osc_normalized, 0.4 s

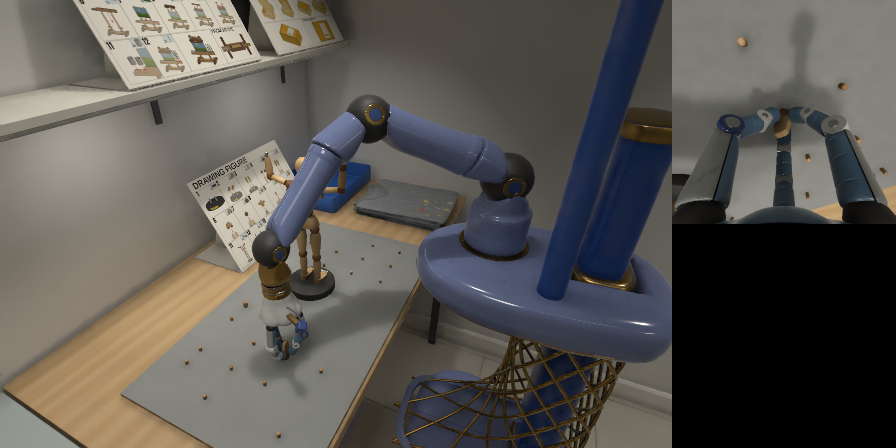R 444 370 835, -7 9 -99, 87 49 -2, 13, tips 0 -14 147, 12 7 147, -14 8 147. Base. Camera 81 891 1514, 35 -79 -50, -92 -39 -3

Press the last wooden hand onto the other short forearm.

[0.000, 0.003, -0.054, 0.000, 0.000, 0.000, 1.00, 0.000, 0.058, -0.026, -0.056, -0.033, -0.043, 0.037, -0.018, -0.033, 0.000, 0.000, 0.000]
